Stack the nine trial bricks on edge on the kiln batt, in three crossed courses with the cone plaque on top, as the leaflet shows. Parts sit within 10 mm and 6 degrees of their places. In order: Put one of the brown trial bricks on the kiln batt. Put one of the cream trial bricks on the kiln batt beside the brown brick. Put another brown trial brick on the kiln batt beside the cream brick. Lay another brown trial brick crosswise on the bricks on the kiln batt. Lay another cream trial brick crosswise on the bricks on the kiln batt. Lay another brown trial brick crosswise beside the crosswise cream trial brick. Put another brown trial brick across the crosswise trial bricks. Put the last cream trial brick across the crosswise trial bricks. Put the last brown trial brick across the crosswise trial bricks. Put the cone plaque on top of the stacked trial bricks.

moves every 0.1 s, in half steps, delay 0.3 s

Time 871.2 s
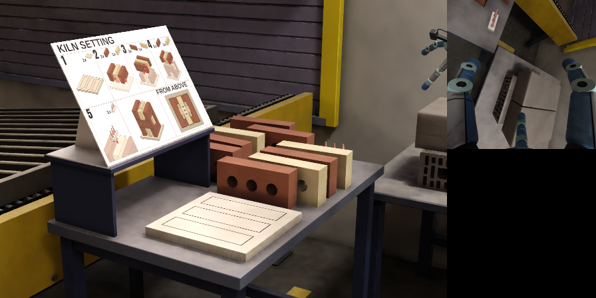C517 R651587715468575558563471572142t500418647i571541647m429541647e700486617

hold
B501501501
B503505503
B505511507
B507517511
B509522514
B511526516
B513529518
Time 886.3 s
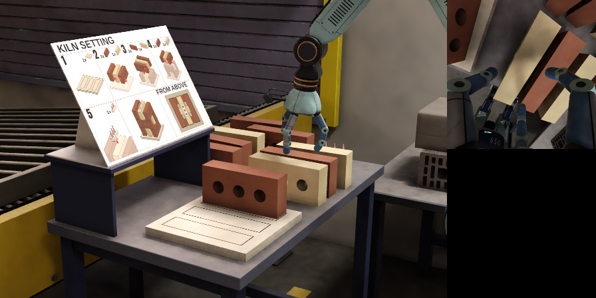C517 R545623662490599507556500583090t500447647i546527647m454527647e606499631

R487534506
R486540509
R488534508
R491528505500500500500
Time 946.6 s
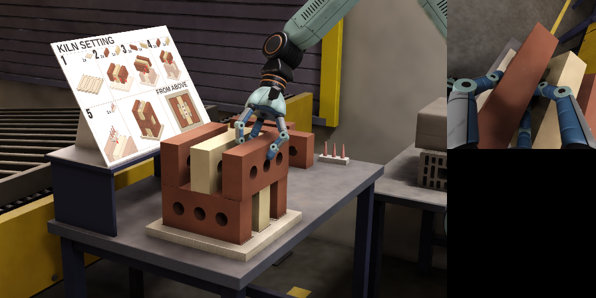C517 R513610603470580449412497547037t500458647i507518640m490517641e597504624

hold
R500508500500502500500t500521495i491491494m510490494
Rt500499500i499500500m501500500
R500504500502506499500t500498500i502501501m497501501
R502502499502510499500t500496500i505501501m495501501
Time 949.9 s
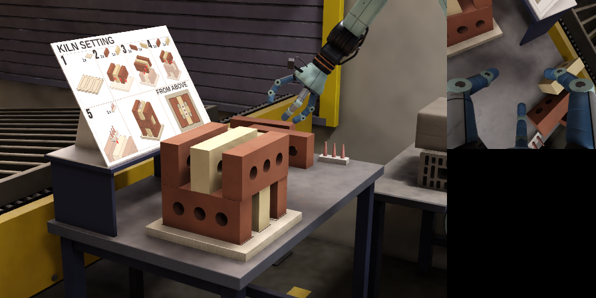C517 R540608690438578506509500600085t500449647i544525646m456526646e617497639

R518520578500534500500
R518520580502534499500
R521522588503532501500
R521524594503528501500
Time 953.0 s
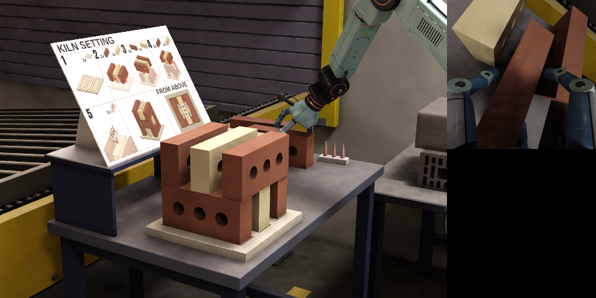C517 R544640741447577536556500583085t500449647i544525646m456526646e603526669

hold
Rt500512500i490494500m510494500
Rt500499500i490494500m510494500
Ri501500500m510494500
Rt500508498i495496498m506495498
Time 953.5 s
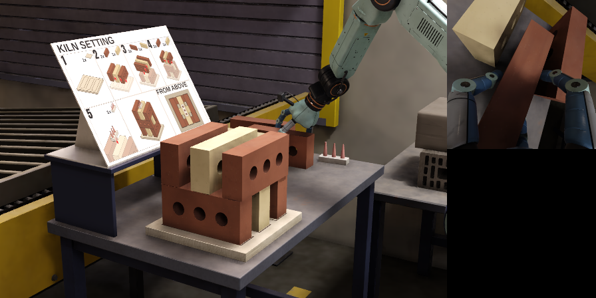C517 R544640741447577536556500583066t500457647i535520646m465521647e603526669

Rt500524494i480487492m518488492
Rt500535488i465479482m532480481
R501496502500496500500t500537485i466478479m534477477
R501490502500490500500t500540483i474476482m527475481
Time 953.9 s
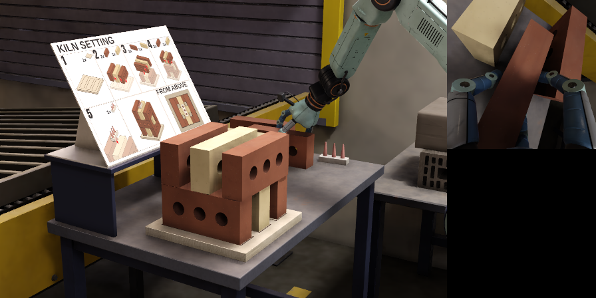C517 R544640741447577536556500583057t500458647i529518645m473519646e603526669

R501480502500488500500t500539484i485476488m515476488
R501464502500486500500i489475489m510476490
R500440500501488502500i483478485m518479485
R503420497
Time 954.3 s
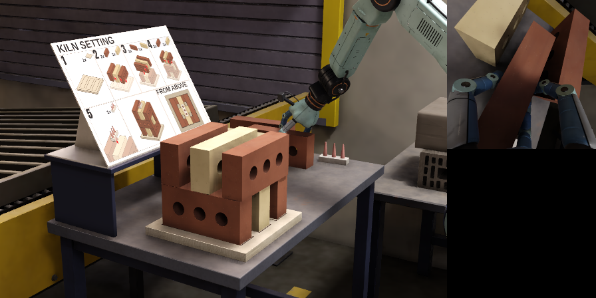C517 R544640741445577532551500586039t500458647i510518641m489517640e604526670

R506396487
R508388478
R502394463
R492408444500502500500
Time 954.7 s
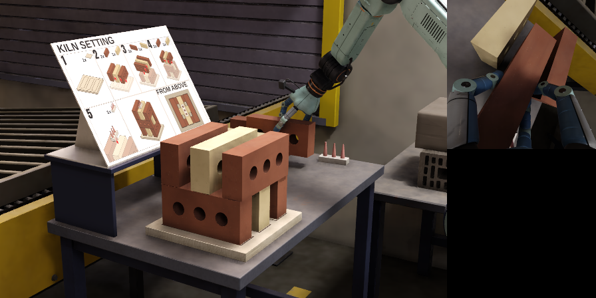C517 R544625740444577529546500589038t500458647i508518641m489517641e608518665

R483420425
R477432413499500498500
R476444409
R475450407
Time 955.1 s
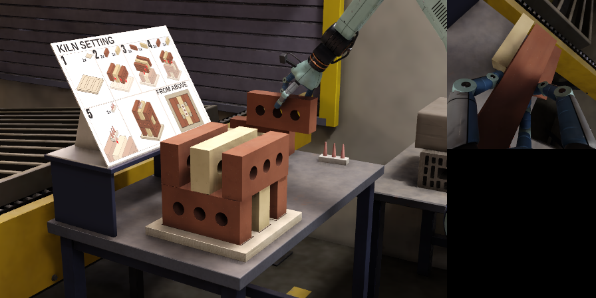C517 R542606729444577531547499588038t500458647i508518640m489517641e613505651

R475452405498500501500
R474452403497498499500
R473454406
R473454408498498501500
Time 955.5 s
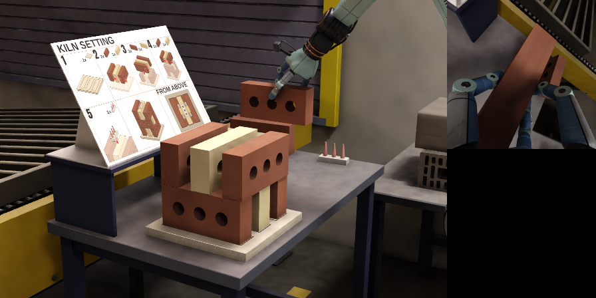C517 R536597709446578531547498588038t500458647i508518640m489517641e616497637

R473454406499496503500
R472454404499496503500
R473454401
R472454404498498501500
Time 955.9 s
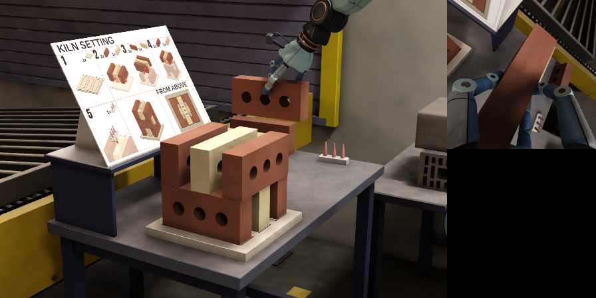C517 R529589689446579530545497589038t500458647i507518640m489517641e621492627

R472456404
R473456401499498503500
R475458401
R475458401499498503500
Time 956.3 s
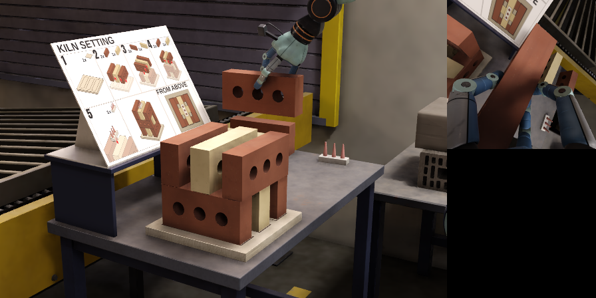C517 R522581666446579529544497590038t500458647i507518640m489517641e626490621

R473462401
R475466405
R478480415498500501500
R483496430
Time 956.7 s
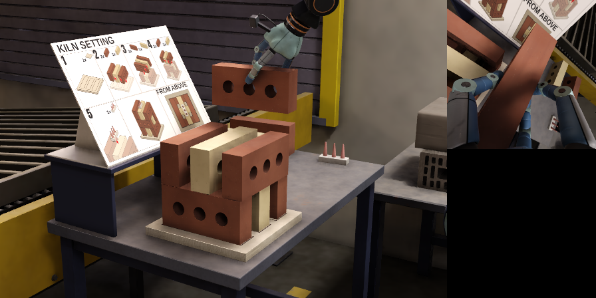C517 R516574647445578530543496590038t500458647i507518640m489517641e628489618

R491512454500500500500
R499516479501502502500
R504512494
R504502499
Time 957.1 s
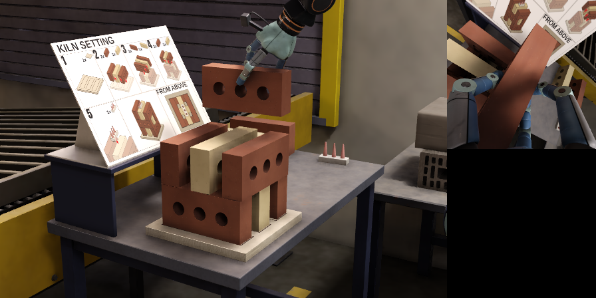C517 R511575632446578531544495590038t500458647i507518640m489517641e624489617

hold
hold
hold
hold
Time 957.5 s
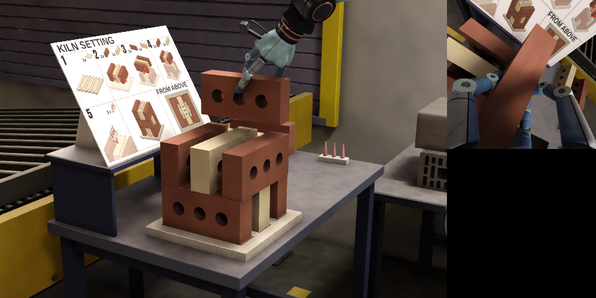C517 R511577632446578531544495590038t500458647i507518640m489517641e623490617

hold
R506490500
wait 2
R506492498497500503500
hold
R504492499
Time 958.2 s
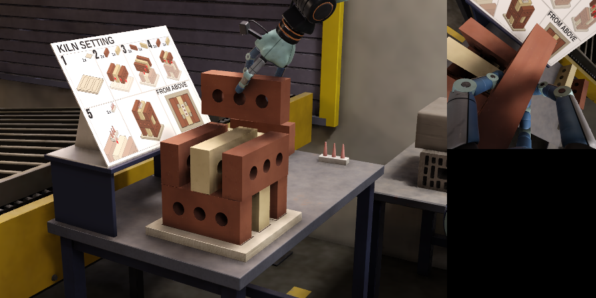C517 R511577632446578531544495590038t500458647i507518640m489517641e623490617

R501500497
R501512497497502499500
R501518497
R503518497500502500500
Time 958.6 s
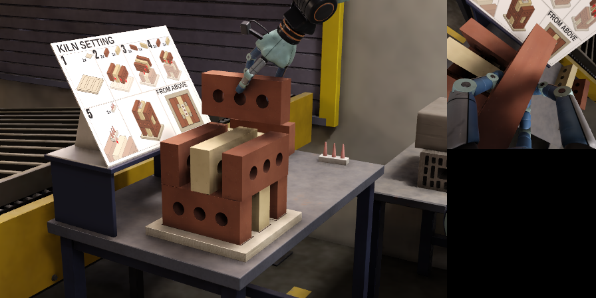C517 R511577632445578530544497590038t500458647i507518640m489517641e623490617

R506514498
R506510498
R504504499
R504498499
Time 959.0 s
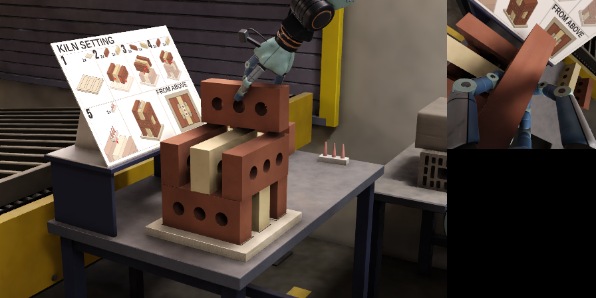C517 R511583632446578531546496589038t500458647i507518640m489517641e620491617

R504498499498500501500
hold
hold
R500506500500502500500t500521495i491491494m510490494
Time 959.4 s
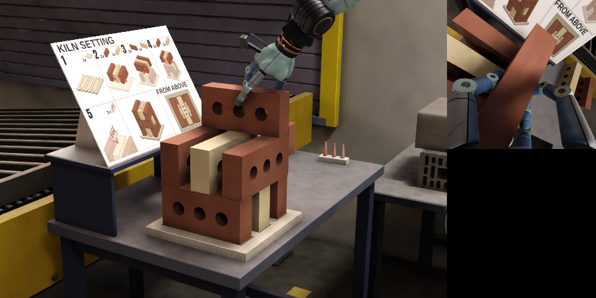C517 R511585632446578531546496589038t500458647i507518640m489517641e619491617

R500506500502504499500t500501500i500500501m500500501
R500502500501506497500t500498500i502501501m498500501
R500500500499510498500t500496500i505501501m495501501
R499496498500512500500t500490500i518507503m482507503
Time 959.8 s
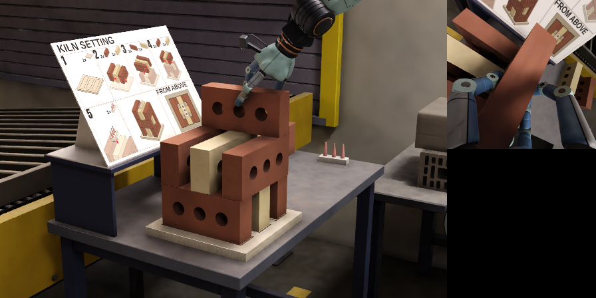C517 R511585632446578532547496588039t500458647i506519640m490518640e618491617

R499490498502510499500t500483499i534512504m469513504
R499478498t500490500i532507504m469508504
R501466502500502500500t500499500i520501502m482502502
R503454514t500507500i508497501m493498501
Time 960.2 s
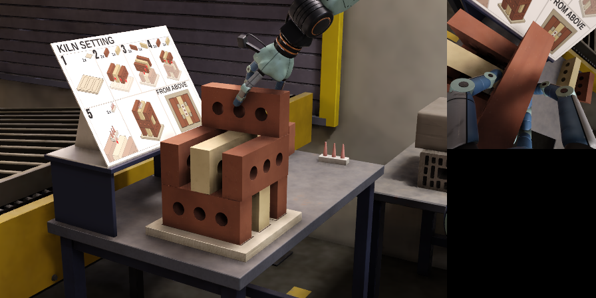C517 R511584632449578536553496585057t500450647i517523643m480522643e618492616

R501452529
R503462560m500499500
R506478587m500499500
R506496599i501500500
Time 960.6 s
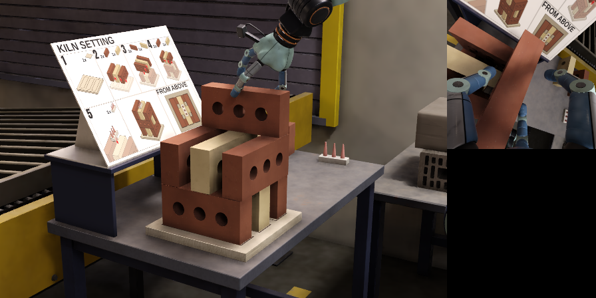C517 R512575635450578537554496584087t500448646i543526646m456526646e622490617

R505514602499498503500
R502530601
R501540599501498502500
R500548595
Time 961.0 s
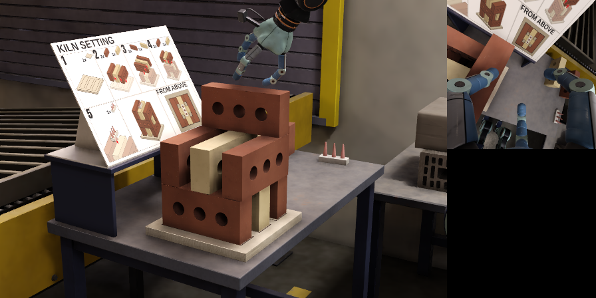C517 R513573652450579536554496584086t500449646i544526646m456526646e623490619

R499550593499498503500
R501550592
R501550592
R501550590
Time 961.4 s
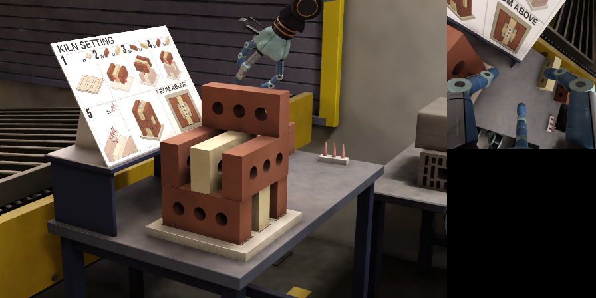C517 R513582673448578534552498585086t500449646i544526646m456526646e616494625

R501550590
R501552590501502502500
R501552590
R501554590
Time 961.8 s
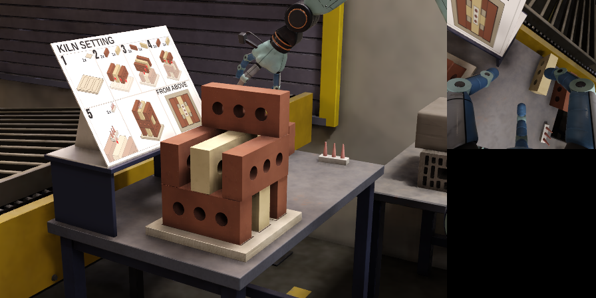C517 R514593693447578533552499586086t500449646i544526646m456526646e608500635

R501554590503500501500
R500554589
R499552587503500503500
R499548580
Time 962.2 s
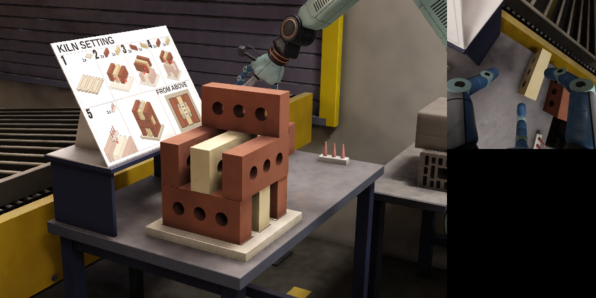C517 R514606716447578533552500585086t500449646i544526646m456526646e601510647

R500540570501500504500
R499528549
R499518530
R497508511501498502500
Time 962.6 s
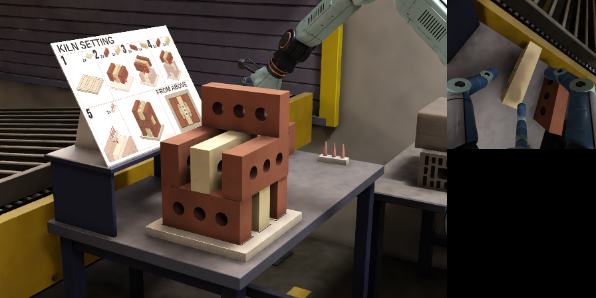C517 R514617734445577534552500585086t500449646i544526646m456526646e597521659

hold
hold
hold
R500500500
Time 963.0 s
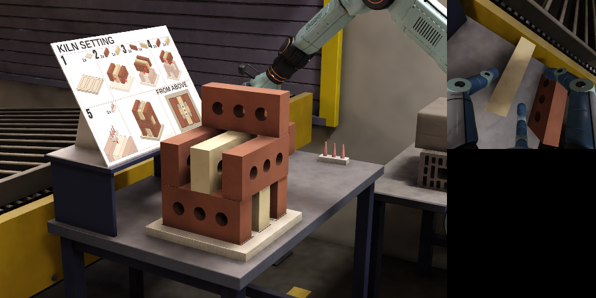C517 R514619738444576533551500586086t500449646i544526646m456526646e596525662

hold
R498500501
hold
hold
hold
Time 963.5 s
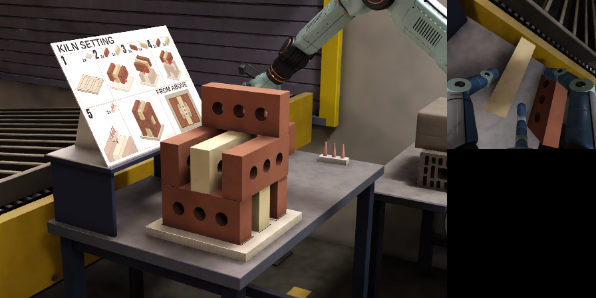C517 R514619738444576533551500586086t500449646i544526646m456526646e596525662

R494518502502502499500
R487536506
R482552510
R479560511
R479562511
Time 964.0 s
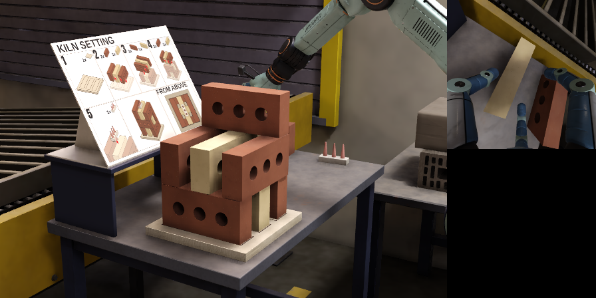C517 R513622738444576534552500585086t500449646i544526646m456526646e594528663

R482556508
R485544507
R489532506
R495516504
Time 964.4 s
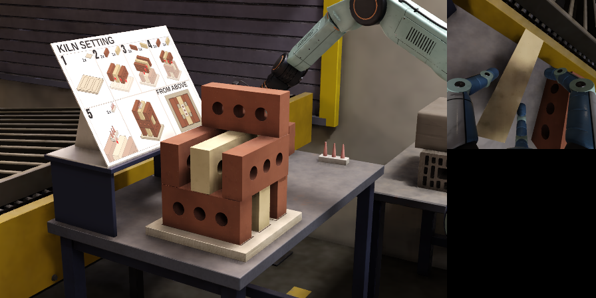C517 R509635741445576534552500585086t500449646i544526646m456526646e589538667

hold
hold
R500500500
Rt500506500i495497500m505497500
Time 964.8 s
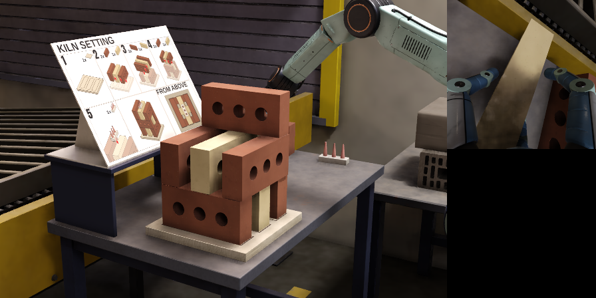C517 R507640742444576534552499585086t500449646i544526646m456526646e588542668

Rt500512500i489494500m511494500
Rt500512500m510494500
Ri490494500m510494500
Rt500498500i490494500m510494500
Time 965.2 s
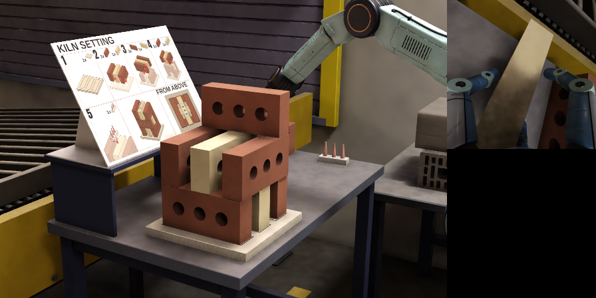C517 R507640742444576535552499585075t500454646i540523646m460523646e588542668

Ri501500500m510494500
Rt500515497i488492496m512492496
Rt500529492i473484487m526484487
Rt500538486i463478478m534478477
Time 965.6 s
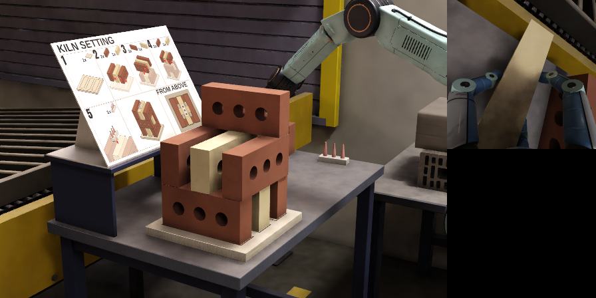C517 R507640742444576535552499585061t500454647i531518647m471518647e588542668

R501494502500494500500t500537486i472478482m529478480
R499486503500488500500t500541483i481477486m520476484
R499472503500486500500t500540485i488476489m512476489
R500454500501486502500t500540484i490475489m511476489
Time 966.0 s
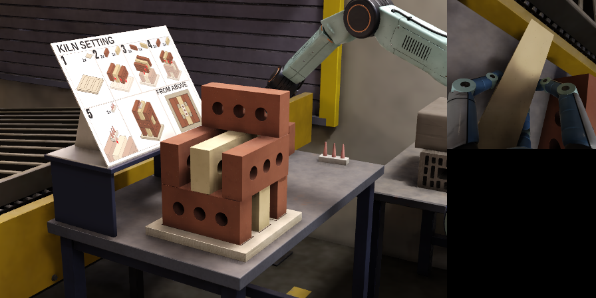C517 R507640742444576533550500586039t500458646i511517641m489517640e588543668

R504428492i483479484m519480484
R509404478501498502500
R513400458
R514402441
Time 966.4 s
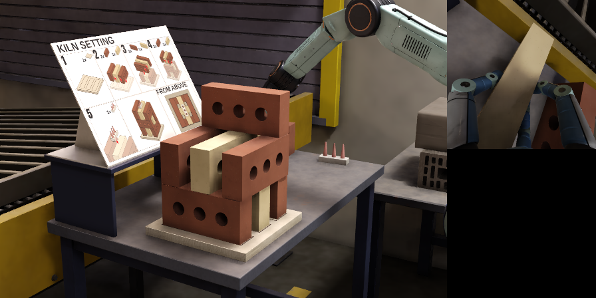C517 R506631741441576528543499591038t500458647i508517641m489516641e590539668

R514412430t500539484i487478486m517479485
R516412427
R517416425497500499500
R516418423
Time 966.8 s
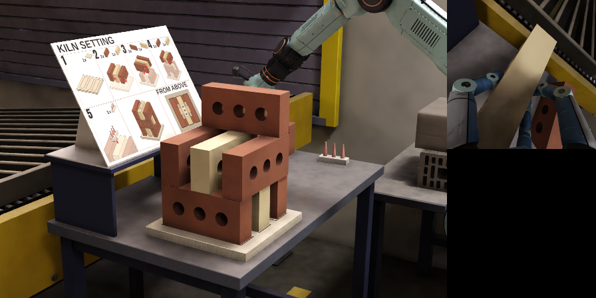C517 R508615730441576529542499591037t500458647i506518640m490517640e596522658

R516418421500502500500
R516420423
R514418422
R514418422
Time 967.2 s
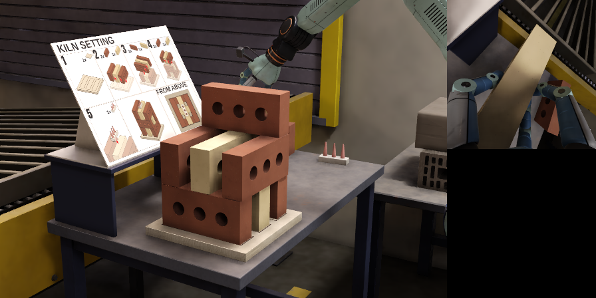C517 R512600714442576529543498590037t500458647i506518640m490516640e603507645

R514420422
R511420420
R506420418
R501424415
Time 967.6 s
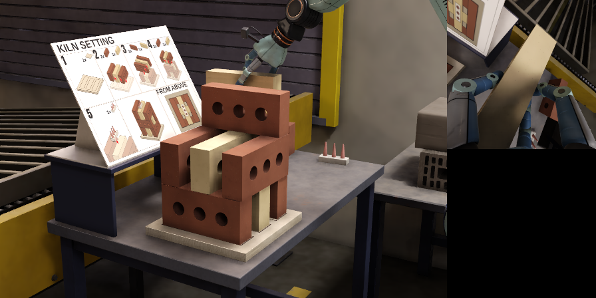C517 R514585697443576530543498590037t500458647i506518640m490516641e613497633

R494428413
R489430411
R485432410500500500500
R483432411
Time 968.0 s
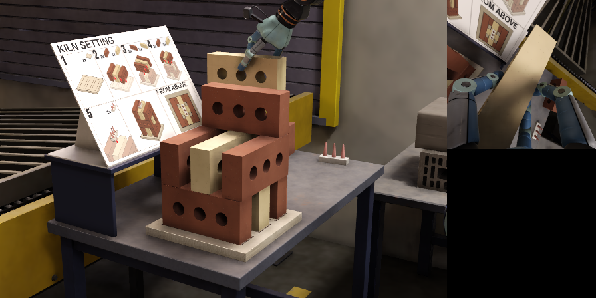C517 R514570679443577530544497590037t500458647i506518640m490516640e622491624

R482436407
R481442405499500503500
R480454403
R479464399501500502500
